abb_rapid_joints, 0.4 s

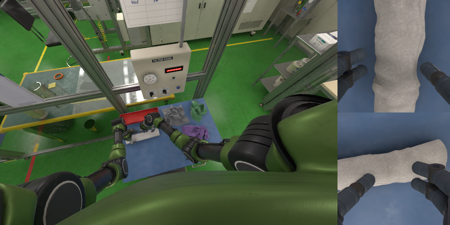R joints -32 10 68 39 -61 108, 447 79 886, 0 0 -100, 0 -100 0, 46, tips 0 -33 146, 12 31 147, -12 29 147. L joints 5 8 64 7 -107 -10, 434 208 845, 10 -21 -97, -100 0 -10, 67, tips 0 43 145, 12 -42 146, -12 -41 147. Torso joints 836. Base. Camera 96 -14 1823, 45 -11 -88, -23 -97 0
T_ROB_R: MoveAbsJ [-32.1,10.0,68.4,38.7,-60.6,107.7], vmax, fine, tool0;
T_ROB_R: g_MoveTo 45.7;
T_ROB_R: Set_thumb [0.0,-32.6,145.8];
T_ROB_R: Set_index [11.5,30.9,146.5];
T_ROB_R: Set_middle [-11.5,29.4,146.9];
T_ROB_L: MoveAbsJ [4.7,7.7,64.3,6.7,-107.2,-9.5], vmax, fine, tool0;
T_ROB_L: g_MoveTo 67.2;
T_ROB_L: Set_thumb [0.0,42.8,145.1];
T_ROB_L: Set_index [11.5,-41.7,146.3];
T_ROB_L: Set_middle [-11.5,-41.3,146.5];
Set_torso [836.5];
Set_base [0.0,0.0,0.0];

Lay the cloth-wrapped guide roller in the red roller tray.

T_ROB_R: MoveAbsJ [-28.5,2.7,84.3,37.0,-69.7,110.6], vmax, fine, tool0;
T_ROB_R: g_MoveTo 49.8;
T_ROB_R: Set_thumb [0.0,-34.1,145.6];
T_ROB_R: Set_index [11.5,32.9,146.3];
T_ROB_R: Set_middle [-11.5,33.0,147.0];
T_ROB_L: MoveAbsJ [2.9,3.9,73.7,6.1,-109.2,-6.1], vmax, fine, tool0;
T_ROB_L: g_MoveTo 67.8;
T_ROB_L: Set_thumb [0.0,43.1,145.1];
T_ROB_L: Set_index [11.5,-42.1,146.3];
T_ROB_L: Set_middle [-11.5,-41.7,146.6];
Set_base [0.1,0.0,0.0];
